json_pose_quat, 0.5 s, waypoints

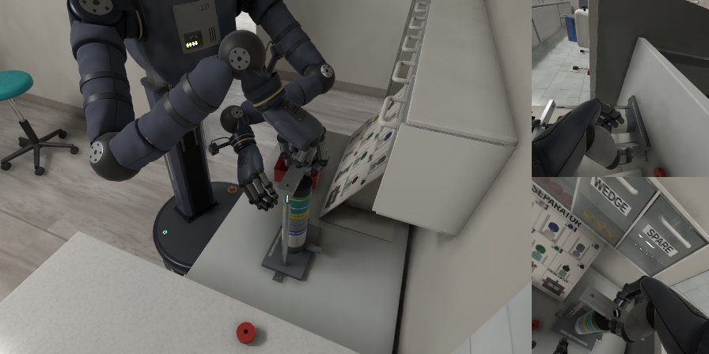R 578 -109 274, -1 0 -100, 92 38 -1, 25, tips 15 25 125, 24 65 126, 6 65 125, -10 43 56, -22 42 51. L 470 -86 80, 63 28 -73, -53 84 -13, 45, tips 15 -17 125, 21 -76 125, 4 -77 125, -13 -76 122, -27 -78 109. Camera 865 -474 661, -53 51 -68, 69 72 0
{"right": {"position": [0.578, -0.109, 0.274], "rotation": [0.002, -0.555, -0.832, 0.003], "gripper": 0.025, "thumb": [0.015, 0.025, 0.125], "index": [0.024, 0.065, 0.126], "middle": [0.006, 0.065, 0.125], "ring": [-0.010, 0.043, 0.056], "little": [-0.022, 0.042, 0.051]}, "left": {"position": [0.470, -0.086, 0.080], "rotation": [0.367, -0.280, 0.886, 0.044], "gripper": 0.045, "thumb": [0.015, -0.017, 0.125], "index": [0.021, -0.076, 0.125], "middle": [0.004, -0.077, 0.125], "ring": [-0.013, -0.076, 0.122], "little": [-0.027, -0.078, 0.109]}}

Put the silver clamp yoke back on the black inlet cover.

{"right": {"position": [0.578, -0.108, 0.274], "rotation": [0.002, -0.554, -0.832, 0.002], "gripper": 0.010, "thumb": [0.016, 0.041, 0.121], "index": [0.023, 0.057, 0.123], "middle": [0.005, 0.058, 0.122], "ring": [-0.010, 0.042, 0.056], "little": [-0.021, 0.041, 0.051]}, "left": {"position": [0.472, -0.035, 0.059], "rotation": [0.123, -0.450, 0.884, 0.013], "gripper": 0.040, "thumb": [0.015, -0.019, 0.125], "index": [0.021, -0.075, 0.125], "middle": [0.004, -0.075, 0.125], "ring": [-0.013, -0.075, 0.122]}}
